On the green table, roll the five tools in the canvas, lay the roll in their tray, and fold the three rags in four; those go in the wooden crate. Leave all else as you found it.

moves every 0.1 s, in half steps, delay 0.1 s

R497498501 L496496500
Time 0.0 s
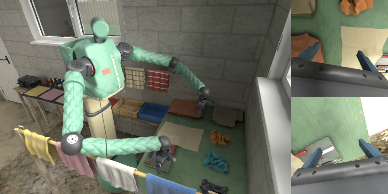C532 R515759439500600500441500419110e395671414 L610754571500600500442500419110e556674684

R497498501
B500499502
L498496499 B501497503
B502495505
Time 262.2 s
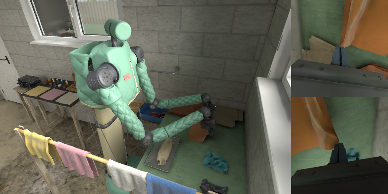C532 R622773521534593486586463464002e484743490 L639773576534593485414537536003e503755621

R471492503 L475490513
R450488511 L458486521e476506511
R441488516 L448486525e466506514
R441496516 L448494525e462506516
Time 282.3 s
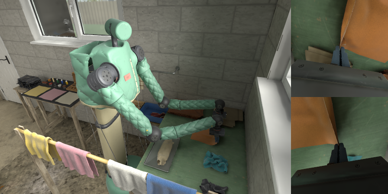C532 R632786513513599494591485461003e501732491 L654786566513599494409514539003e528745609

R523510486 L524508489
R505496493 L506494496
R486480503499500497500 L487478505499500497500
R467464510497500497500 L468464513500500496500
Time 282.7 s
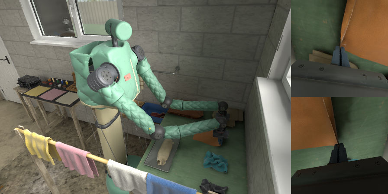C532 R637788511513599494591486461003e504730491 L659788564513599495409514539003e531744607

R460456513497500497500e480516507 L461454516500498496500
R457452514499500497500 L455452518500498496500
R456458516499500497500 L455456518499500497500
R459462515 L457462519499500497500e478510510
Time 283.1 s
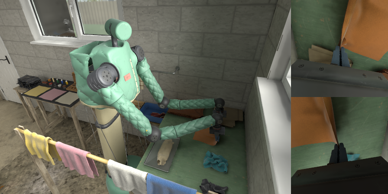C532 R628779514516598493591483462003e495737491 L651779567516598494409517538003e523748612

R459466515499500497500 L460464518499500497500e479510508
R459468515499500497500 L457468519499500497500e476510511
R456472516499500497500 L457468519e477510514
R458474517497500497500 L455474520500500496500e474510515
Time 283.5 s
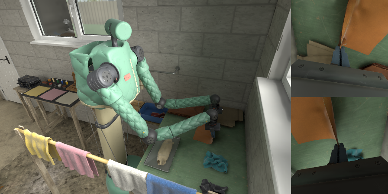C532 R621773518518598493590481462003e490740491 L644773570518598492410519538003e518750615

R456482516 L455480518
R456486516 L455486520499500497500
R458492517499500497500 L457490519499500497500
R458496517 L455494520
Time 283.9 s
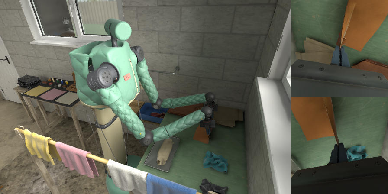C532 R613770521520598492590479462003e483744492 L635769574520598492410521538003e510753618

R456496516499500497500 L457494519500500496500
R456496516499500497500 L457494519e465508511
R461496514497500497500 L460496518499500497500
R475496509 L474496510
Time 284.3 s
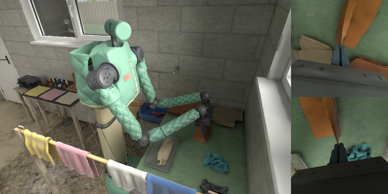C532 R603769526522597491589476462003e474748492 L626769578522597491411524538003e499756623

hold
R498498499
hold
L498496499
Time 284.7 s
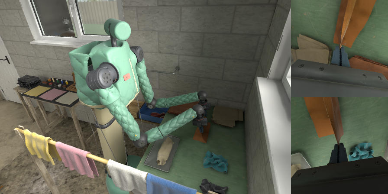C532 R601769527522597490589475463003e474749492 L624769579522597490411524538003e498756624

hold
R499494497 L500496500
R514496493 L516496494
R528496490 L533498488
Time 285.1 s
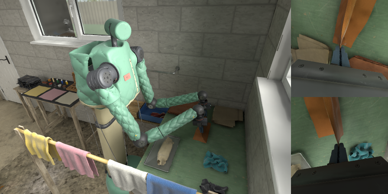C532 R601769527522597490589475463003e474749492 L624769579522597490411524538003e498756624

R535498489 L542500488
R535498489 L545502487
R533496490 L540502487e542490479
R531494489 L538502488
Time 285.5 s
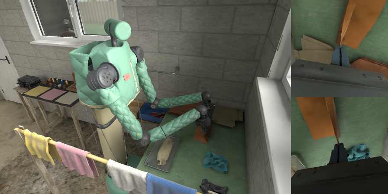C532 R609769524522597490589476462003e481745492 L633770576522597490411524538003e507754621

R529496488502500501500 L535502489
R529498488 L535504489502500501500
R531502489501500503500 L537508490
R528506490 L537512490502498501500
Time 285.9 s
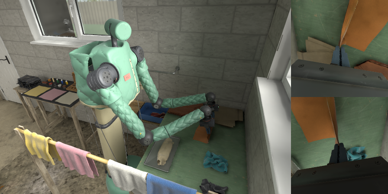C532 R615769523522597491590477462003e485743492 L640771574521597491411523538003e513752618

R528506490501500503500 L538514488502498501500
R530508491 L538516488503500503500e545480476
R533512488 L542520488e549478473
R537518485500500500500 L543524486
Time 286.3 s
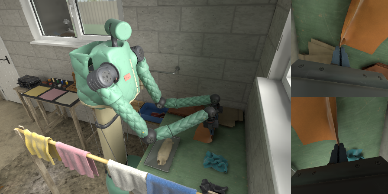C532 R622772521520598491590479462003e490740492 L648775572519598492410521538003e520749615

R532518486 L538524488
R524512491 L527516492
R504498500499500497500 L507502499500500496500
R487486505498500495500 L489488506499500493500
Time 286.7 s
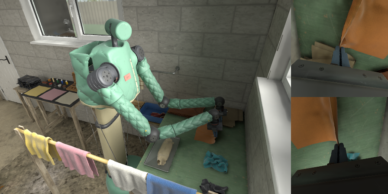C532 R629776519520598492590479462003e495736493 L657781569519598492410520538003e526746612

R467478512496500494500 L472476514497500492500
R459472515496500494500 L462472516497500492500
R455476518498500495500 L460476518499498493500
R456484516498500495500 L462484518499498493500
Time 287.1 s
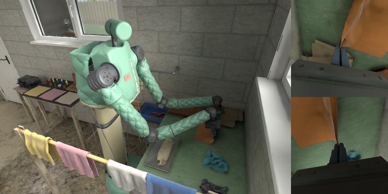C532 R624772522523597490589475463003e491739492 L652777571523597490411525538003e521749615

R459492515498500495500e472518510 L464492517499500493500e469512511
R462500516496500494500 L466500518499500493500e470512509
R462502516496500494500 L466504518498500495500e469512511
R462504516496500494500 L466504518498500495500
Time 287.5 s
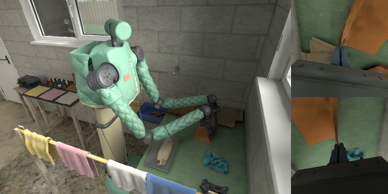C532 R616771525527596488588470463003e483744493 L645775575527595488412530537003e512752619

R461508516498500495500 L467508516499500493500
R461510516499500493500 L470508515499498493500
R461514516497500492500 L470512515499498493500
R463518515497500492500 L470514515497500492500
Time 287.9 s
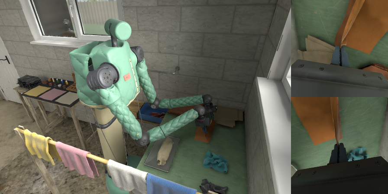C532 R608773530532594487586465463003e473749494 L638777578532594486413534536003e502755623

R463524515496500494500 L471518516498500490500
R463528515496500494500 L474520515498500490500
R466530514497500492500 L477522514499500493500e467506505
R470532509497500492500 L477522512499500493500
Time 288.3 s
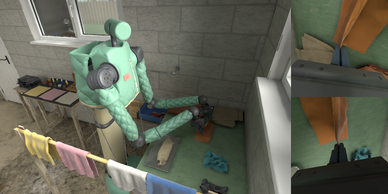C532 R602778533536592484585461464003e468751494 L633781581536592485415540536003e495757626

R475532509496500494500 L480522511499498493500
R477534508498500495500 L481524509499498493500
R480532507498500495500 L485524509499500493500
R481532505498500495500 L486524507498500495500
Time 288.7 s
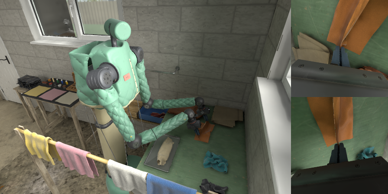C532 R597786535541590483583456465003e460754493 L629787583540590483417544535003e486758628

R483534504497500497500 L488526508498498495500
R486532503497500497500 L489522506500498496500
R491520501 L492514503
hold
